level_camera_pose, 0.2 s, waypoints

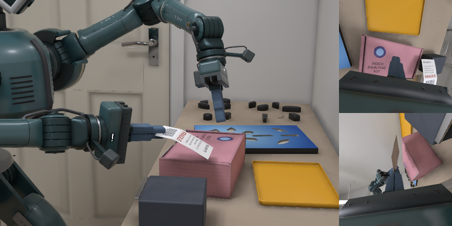R -23 269 940, 87 12 47, -16 99 4, 0. L 117 275 1088, 13 92 -36, -27 -32 -91, 0. Base. Camera 411, 0 24 97, 100 0 0
R494567485587512547484599504000 L529569522513592464473468409000 B500500500

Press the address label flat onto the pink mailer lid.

R498568494589513543484599504000 L533568521513592464473468409000
